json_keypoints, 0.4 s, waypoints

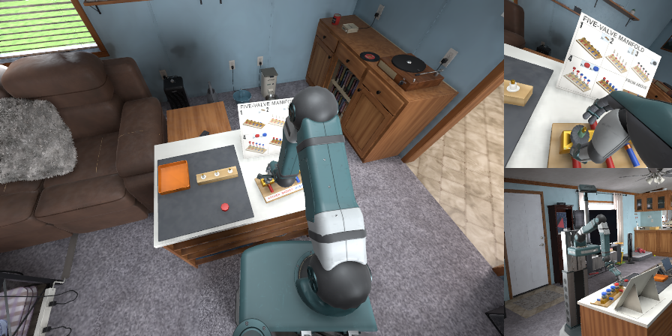R 528 94 902, 5 26 -96, 98 -20 0, 49, tips 15 15 124, 23 79 125, 7 79 125. Base. Head 0 56. Camera 11 173 1744, 56 0 -83, 0 -100 0
{"arm": {"points": [521.9, 62.8, 1017.2, 494.7, 101.1, 901.6, 562.0, 87.4, 901.7], "thumb": [14.9, 15.1, 124.3], "index": [23.4, 78.6, 125.5], "middle": [6.8, 78.9, 125.2]}, "base": [0.0, 0.0, 0.000], "head": [-0.001, 0.980]}

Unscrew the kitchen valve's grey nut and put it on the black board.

{"arm": {"points": [515.8, 52.0, 990.7, 501.3, 101.5, 878.6, 556.1, 84.1, 878.5], "thumb": [15.3, 21.5, 124.5], "index": [23.7, 72.4, 125.6], "middle": [6.5, 72.8, 125.5]}, "base": [0.0, 0.0, 0.001], "head": [-0.004, 0.980]}
